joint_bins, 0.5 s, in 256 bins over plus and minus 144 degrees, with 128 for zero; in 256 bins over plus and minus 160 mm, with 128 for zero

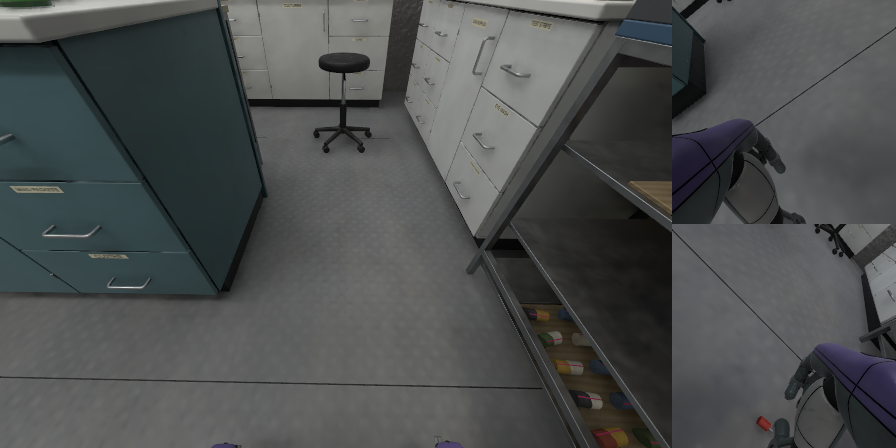R joints 19 28 -29 84 -37 -32 65, 284 -253 91, -12 -19 -97, 99 1 -13, 13, tips 17 27 107, 18 67 108, 6 43 75, -10 40 66. L joints 14 27 -21 92 -5 -32 39, 270 230 112, -26 0 -97, -97 0 26, 33, tips 15 -14 125, 15 -79 125, 6 -44 74, -10 -40 66. Torso joints 16. Base. Head 0 45. Camera 288 0 889, 71 0 -70, 0 -100 0

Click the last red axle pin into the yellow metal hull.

134 120 129 109 96 129 150 36 128 128 128 128 128 128 128 128 128 128 128 128 128 128 128 128 128 128 128 88 128 128 128 128 128 128 128 128 128 128 128 128 128 128 128 128 128 128
